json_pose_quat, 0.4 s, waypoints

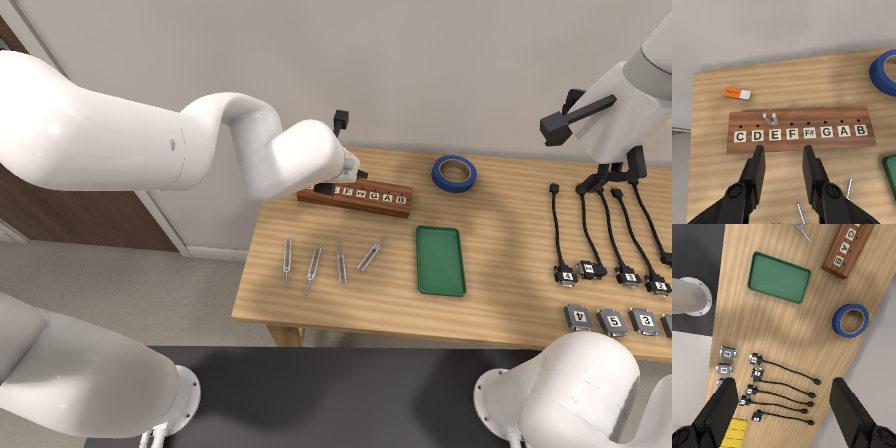R 362 -371 1096, 5 8 -100, 98 19 7, 89. L 478 3 940, 56 -14 -81, -24 -97 0, 40. Camera -31 1 1495, 56 1 -83, 1 -100 0
{"right": {"position": [0.362, -0.371, 1.096], "rotation": [0.006, -0.635, -0.771, -0.048], "gripper": 0.089}, "left": {"position": [0.478, 0.003, 0.940], "rotation": [0.037, 0.945, -0.117, 0.303], "gripper": 0.040}}

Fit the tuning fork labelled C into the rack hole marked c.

{"left": {"position": [0.334, -0.050, 0.888], "rotation": [0.099, 0.900, -0.280, 0.318]}}
